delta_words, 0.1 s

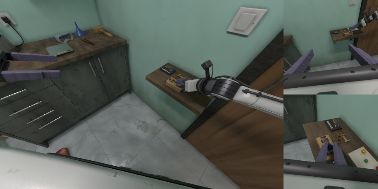R 232 372 426, -16 56 81, 98 0 19, 20. L -335 203 321, 76 36 54, 59 -4 -81, 128. Camera 437, 0 76 65, 100 0 0

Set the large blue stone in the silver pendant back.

R down 5 close 4 L right 0 tipaway 0
